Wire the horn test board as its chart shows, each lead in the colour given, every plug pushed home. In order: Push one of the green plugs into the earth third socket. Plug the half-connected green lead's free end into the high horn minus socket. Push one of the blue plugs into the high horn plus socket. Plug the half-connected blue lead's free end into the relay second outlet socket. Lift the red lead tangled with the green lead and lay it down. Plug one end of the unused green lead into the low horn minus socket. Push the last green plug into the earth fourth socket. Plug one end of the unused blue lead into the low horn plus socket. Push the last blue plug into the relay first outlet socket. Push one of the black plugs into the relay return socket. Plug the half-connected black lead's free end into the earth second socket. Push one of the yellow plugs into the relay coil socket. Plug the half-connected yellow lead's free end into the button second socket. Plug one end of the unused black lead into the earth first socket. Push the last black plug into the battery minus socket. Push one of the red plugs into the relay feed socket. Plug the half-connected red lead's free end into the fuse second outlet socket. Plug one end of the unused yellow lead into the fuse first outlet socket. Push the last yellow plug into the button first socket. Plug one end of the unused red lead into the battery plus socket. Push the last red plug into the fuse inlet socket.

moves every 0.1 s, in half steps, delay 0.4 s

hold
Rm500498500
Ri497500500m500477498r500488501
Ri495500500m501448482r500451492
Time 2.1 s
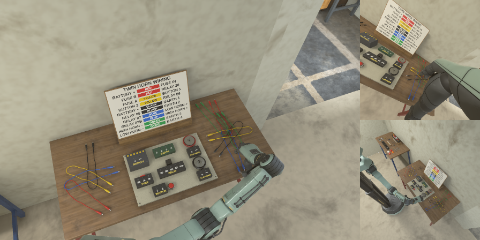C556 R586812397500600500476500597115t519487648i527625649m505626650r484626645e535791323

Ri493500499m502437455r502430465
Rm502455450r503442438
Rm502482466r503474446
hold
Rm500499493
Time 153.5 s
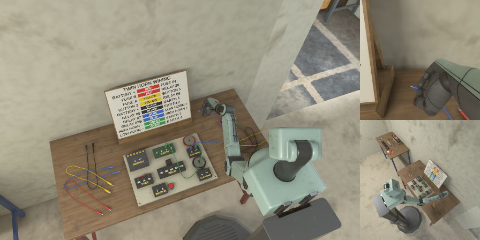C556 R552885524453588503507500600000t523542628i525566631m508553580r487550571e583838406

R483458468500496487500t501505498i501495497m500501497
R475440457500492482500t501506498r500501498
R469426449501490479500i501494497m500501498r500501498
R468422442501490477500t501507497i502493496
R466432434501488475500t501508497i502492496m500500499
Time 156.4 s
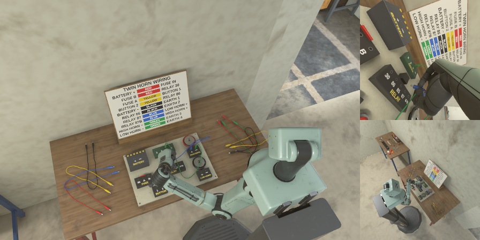C556 R505872427554580527466492594000t523543628i525565631m509554576r486552568e566852358

R533502512
R531500511t500505498
R530500509
R522500509502500499500
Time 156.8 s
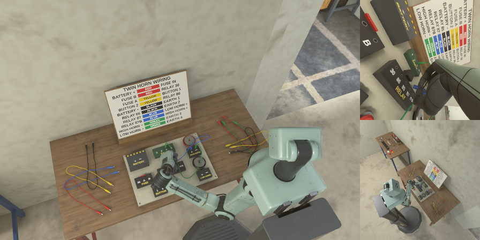C556 R509876429553581526466492594000t523543629i525565631m509554575r486552567e571853357

R514500506
R508500503
hold
hold
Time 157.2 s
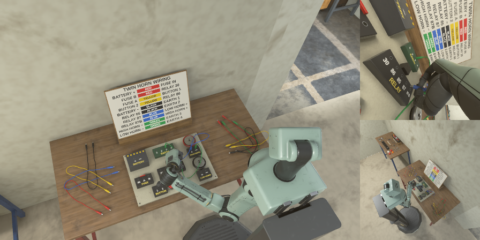C556 R516876431553581526466492594000t523542629i525565631m509554575r486552567e575853356

R501500502
R505506504500500496500
R506512508503500492500
R506512508502500495500
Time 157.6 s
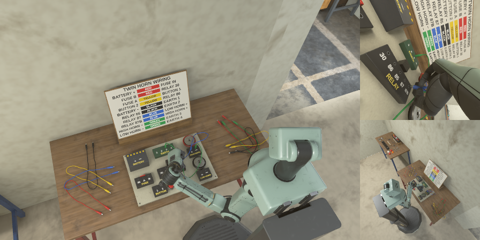C556 R517876432553580527465492593000t523542629i525565631m509554575r486552567e576854355

R505508506
R505506504
R502506504
R502504504
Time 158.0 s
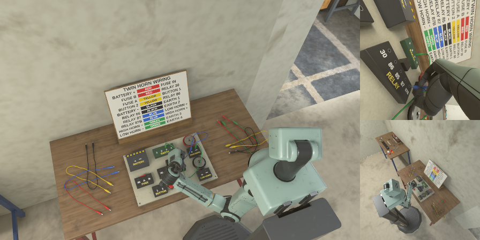C556 R519878433556578527465492593000t523542629i525565631m509554575r486552567e576854355

R502504504
hold
hold
R496500497503500494500r500500501
